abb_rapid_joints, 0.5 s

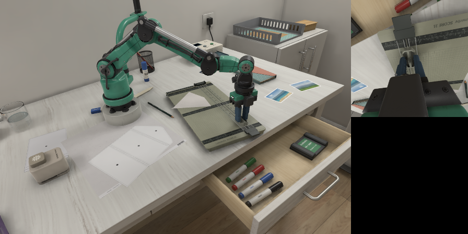R joints 5 56 118 0 90 52, 441 -38 793, 0 0 -100, -84 -54 0, 16. Camera 392 -654 1230, -22 79 -58, 97 21 -9
MoveAbsJ [4.9,55.9,118.0,-0.1,89.8,52.3], vmax, fine, tool0;
g_MoveTo 16.3;

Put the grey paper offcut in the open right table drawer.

MoveAbsJ [3.1,45.8,112.9,0.2,92.5,44.3], vmax, fine, tool0;
g_MoveTo 24.3;
